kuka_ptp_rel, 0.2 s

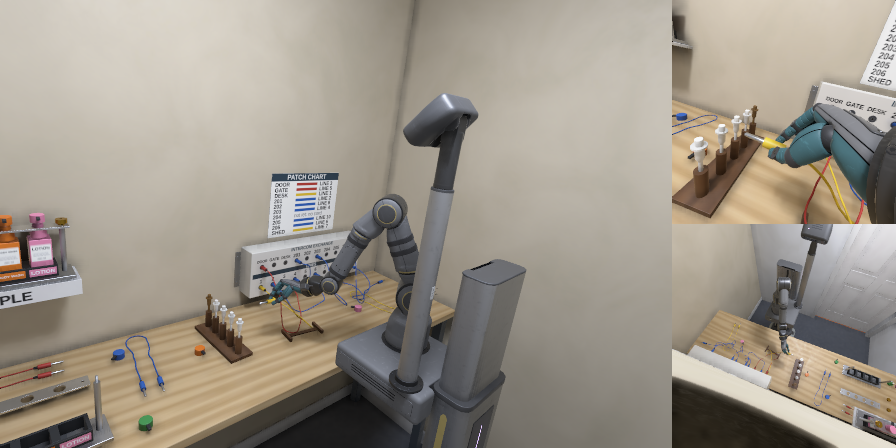R joints -33 17 -8 140 -5 -42 45, 449 231 167, 28 60 -75, 95 -6 31, 2, tips 14 29 105, 13 50 106, 5 38 53. Torso joints 578. Base. Camera -511 926 777, 69 -68 -26, -68 -73 11

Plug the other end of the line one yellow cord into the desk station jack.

PTP_REL {A1 -3.43, A2 -3.84, A3 -0.87, A4 0.06, A5 20.18, A6 -1.06, A7 -11.29}
GRIP(0.0)
SET_thumb({thumb_x 0.1, thumb_y 2.3, thumb_z -1.2})
SET_index({index_x 0.1, index_y -2.2, index_z -1.1})
